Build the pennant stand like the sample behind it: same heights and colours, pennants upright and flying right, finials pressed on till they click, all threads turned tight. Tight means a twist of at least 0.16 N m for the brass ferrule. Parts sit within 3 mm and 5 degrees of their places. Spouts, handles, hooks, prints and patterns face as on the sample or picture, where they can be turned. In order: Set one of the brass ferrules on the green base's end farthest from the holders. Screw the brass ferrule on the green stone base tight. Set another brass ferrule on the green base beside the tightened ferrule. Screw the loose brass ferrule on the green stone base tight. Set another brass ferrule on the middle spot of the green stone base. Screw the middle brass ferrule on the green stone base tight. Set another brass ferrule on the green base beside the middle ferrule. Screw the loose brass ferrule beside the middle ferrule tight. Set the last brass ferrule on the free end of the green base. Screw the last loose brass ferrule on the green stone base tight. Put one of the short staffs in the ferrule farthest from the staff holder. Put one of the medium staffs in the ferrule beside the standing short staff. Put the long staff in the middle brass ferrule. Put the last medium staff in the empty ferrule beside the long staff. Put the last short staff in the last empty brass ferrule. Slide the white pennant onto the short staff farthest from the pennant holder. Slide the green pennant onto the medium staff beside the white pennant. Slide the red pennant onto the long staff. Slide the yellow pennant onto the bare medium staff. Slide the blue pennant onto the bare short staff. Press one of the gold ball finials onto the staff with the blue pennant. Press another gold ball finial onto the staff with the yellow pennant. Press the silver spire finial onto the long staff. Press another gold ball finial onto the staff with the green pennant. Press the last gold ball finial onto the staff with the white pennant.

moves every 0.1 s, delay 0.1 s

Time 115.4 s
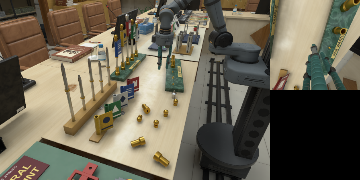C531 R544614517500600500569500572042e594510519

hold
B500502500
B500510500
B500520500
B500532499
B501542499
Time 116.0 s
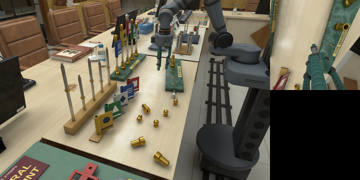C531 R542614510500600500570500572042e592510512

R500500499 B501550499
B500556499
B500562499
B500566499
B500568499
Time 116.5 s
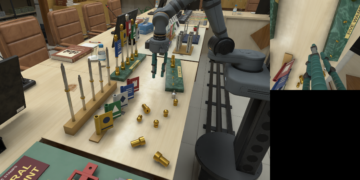C531 R531614482500600500570500571042e581510484

B500568499
B500566499
B500563499
B500558499
B500552499
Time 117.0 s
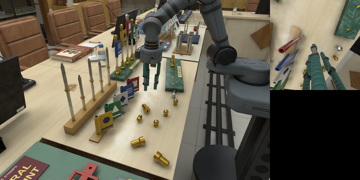C531 R518614449500600500570500571042e568510451

B500543499
B500534499
B500524500
B500513500
hold
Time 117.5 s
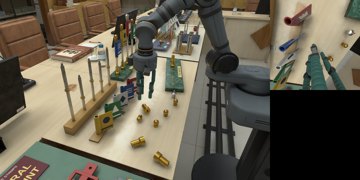C531 R512615434500600501570499571042e562510436

hold
hold
hold
hold
hold
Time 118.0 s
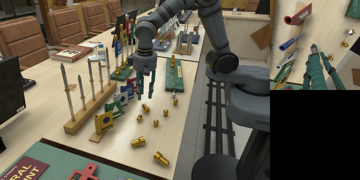C531 R512614435500600500570500571042e562510437

hold
R500505499
R500511498500499500500
R501518498
R500522498
R500522499500499500500
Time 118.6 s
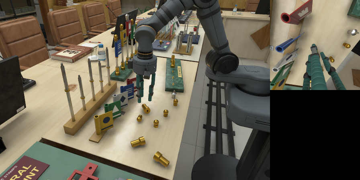C531 R512619434500600500570500572042e560511436

R500518499
R500513500
R500509500
R500505500
R500502500
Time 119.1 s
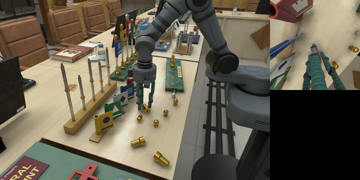C531 R512628434500600500569499572042e555514435

hold
R500500500499500500483
hold
hold
hold
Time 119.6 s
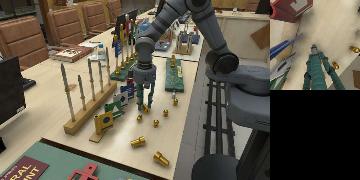C531 R512628434500600499569500572030e555514436

hold
hold
R500497499
R500495498
R501492497
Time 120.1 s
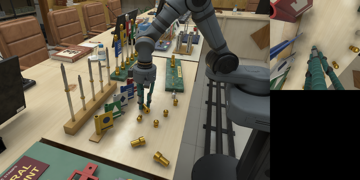C531 R512628433500600499569500572027e555514436

R502490495501500501500
R502488493503500501500
R503488490505500501500
R503490488508500502500
R504492487511500503500
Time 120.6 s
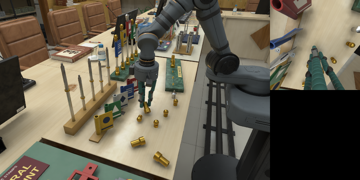C531 R514622429498600507569497572027e560510430

R504493486512500503500
R504495486512500503500
R504497486511500503500
R504499487509500503500
R503500489506500502500
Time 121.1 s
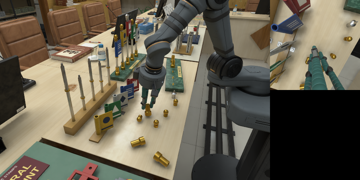C531 R516620422492596527570486570027e563509417

R502501492503500501513
hold
R501500499
hold
hold
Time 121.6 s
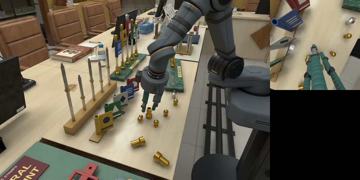C531 R516620420491595529570485570040e563510414

hold
hold
R500501499498500499500
R501503498495500498500
R501504498491500497500
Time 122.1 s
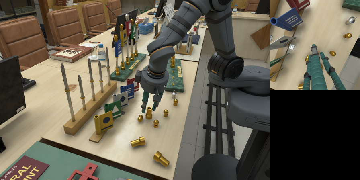C531 R517620419492596527570486570040e563510414

R501505498487500496500
R501505497486500496500
R501506497486500496500
R501504497489500497500
R500503498492500498500
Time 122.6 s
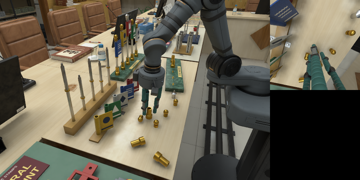C531 R517623418499600504569498572040e561510425

hold
R500500500498500500500
R500500500
hold
hold
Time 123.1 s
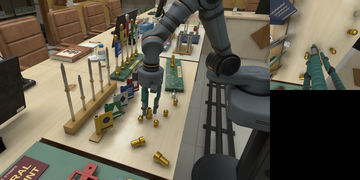C531 R517623417500600500569500572040e560510426

hold
R501500498
R501500496
R502500494
R502500495
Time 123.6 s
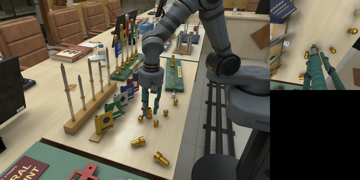C531 R517623416500600500569500572040e561510426

R501500497
hold
hold
R500500500500500500473
hold
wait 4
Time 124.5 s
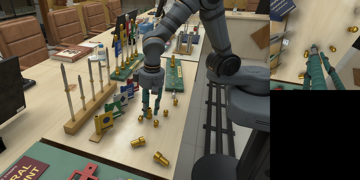C531 R518623415500600500569500572040e561510425

hold
hold
hold
hold
hold
